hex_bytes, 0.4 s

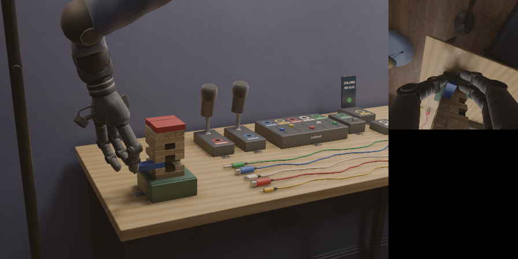R -156 428 1047, 24 97 9, -63 8 77, 28, tips 0 -26 177, 15 25 179, -15 25 178. Base. Camera 532, 0 31 95, 100 0 0

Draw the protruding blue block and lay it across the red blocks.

7A47E88737FD7FE7E4D6080081E8018007E87F28007E1801800800800
